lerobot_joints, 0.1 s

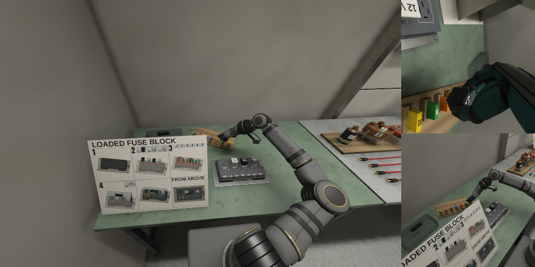R joints 72 82 105 94 -50 64 -91, 543 -27 101, 59 8 -80, -15 99 -1, 24, tips 13 20 104, 18 56 105, 4 57 105. Torso joints 470. Base. Camera 24 151 591, 75 -7 -66, -9 -100 0
{"j1.pos": 72.3, "j2.pos": 81.5, "j3.pos": 104.8, "j4.pos": 93.5, "j5.pos": -50.1, "j6.pos": 64.0, "j7.pos": -91.0, "grip.pos": 29, "thumb_x.pos": 13.0, "thumb_y.pos": 20.2, "thumb_z.pos": 104.4, "index_x.pos": 18.0, "index_y.pos": 56.3, "index_z.pos": 105.1, "middle_x.pos": 3.9, "middle_y.pos": 56.5, "middle_z.pos": 105.5, "t1.pos": 470.5, "forward.pos": 0.0, "left.pos": 0.0, "turn_left.pos": 0.0}

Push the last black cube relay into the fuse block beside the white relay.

{"j1.pos": 85.3, "j2.pos": 79.8, "j3.pos": 107.7, "j4.pos": 112.0, "j5.pos": -49.8, "j6.pos": 57.6, "j7.pos": -81.2, "grip.pos": 11, "thumb_x.pos": 13.7, "thumb_y.pos": 30.9, "thumb_z.pos": 101.9, "index_x.pos": 17.7, "index_y.pos": 49.9, "index_z.pos": 103.6, "middle_x.pos": 4.0, "middle_y.pos": 51.8, "middle_z.pos": 104.1, "t1.pos": 470.5, "forward.pos": 0.0, "left.pos": 0.0, "turn_left.pos": 0.0}
